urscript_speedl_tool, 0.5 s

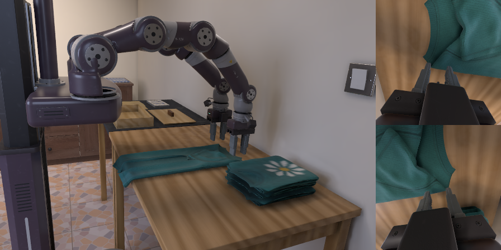R 209 384 1000, -1 100 0, 92 1 39, 36. L 146 382 1149, -1 100 0, -92 -1 -39, 36. Base. Camera 437, 1 28 96, 100 -5 0

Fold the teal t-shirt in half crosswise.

speedl(in_tool([0.002, 0.000, 0.012, 0.00, 0.00, 0.00]), a=5) # right
rq_move(157) # right
speedl(in_tool([-0.002, 0.000, 0.012, 0.00, 0.00, 0.00]), a=5) # left
rq_move(158) # left
set_base([0.000, 0.000, 0.000])
